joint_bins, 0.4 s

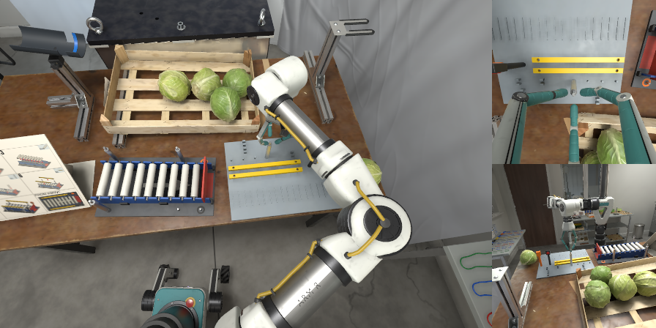R joints 115 53 -105 92 100 -89 -31, 649 -362 156, 0 0 -100, 37 93 0, 27, tips 0 -20 199, 17 10 199, -18 10 199. Torso joints 252. Base. Camera 227 -263 868, 41 -2 -91, 3 -100 3

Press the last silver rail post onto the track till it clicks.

126 128 128 129 126 130 129 40 128 128 128 128 128 128 128 128 128 128 128 128 128
